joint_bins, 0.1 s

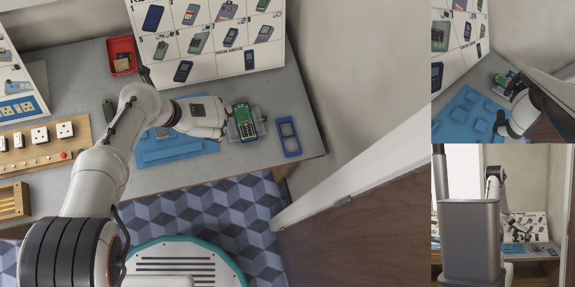R joints 1 21 116 -69 56 102, 584 -136 62, 1 -2 -100, 21 -98 2, 25, tips 23 34 155, 24 100 157, 9 61 106, -14 57 94, -30 55 85. Torso joints 468. Camera 230 -174 1054, 29 1 -96, 0 -100 -1

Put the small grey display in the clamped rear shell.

118 129 126 131 134 130 47 128 128 128 128 128 128 128 128 128 128 128 128 128 128 128 128
